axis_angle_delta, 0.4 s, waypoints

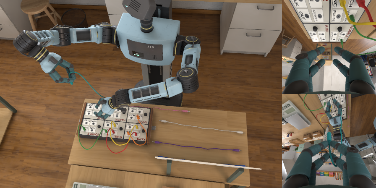R 501 -208 485, 15 65 -74, -98 22 0, 1, tips 19 -8 131, 19 10 131, -19 6 130, -19 -5 131. L 489 -155 172, 9 -66 -74, 99 13 0, 23, tips 19 21 132, 19 -18 132, -19 -18 131, -19 18 131. Base. Camera 965 296 1383, -45 -19 -87, -26 96 -8

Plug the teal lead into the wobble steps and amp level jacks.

right position: 0.0 0.3 3.4; rotation: -0.11 0.81 0.58 1.0; gripper: 0.0; thumb: 0.0 0.9 -0.4; index: 0.0 -1.3 -0.6; middle: 0.0 -1.1 -0.5; ring: 0.0 1.1 -0.6
left position: -0.2 1.1 0.5; gripper: 5.9; thumb: 0.0 1.7 -0.1; index: 0.0 -2.0 0.0; middle: 0.0 -1.9 0.0; ring: 0.0 1.7 0.1
